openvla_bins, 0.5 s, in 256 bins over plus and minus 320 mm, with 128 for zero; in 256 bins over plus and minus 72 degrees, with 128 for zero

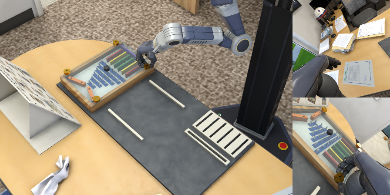R 3 -133 1594, 4 65 76, -82 -41 40, 14, tips 6 33 122, 25 63 124, 4 61 125, -10 43 56, -22 42 51. L 528 9 989, 4 65 76, 58 -64 51, 96, tips 15 12 123, 21 -106 124, 4 -106 125, -13 -107 122, -28 -104 102. Base. Camera 1189, -4 -65 -76

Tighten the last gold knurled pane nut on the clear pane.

128 128 128 128 129 129 0 129 128 128 128 128 128 128 128 128 128 128 128 128 128 128 128 128 128 128 128 128 255 128 128 128 128 128 128 128 128 128 128 128 128 128 128 128 128 128 128
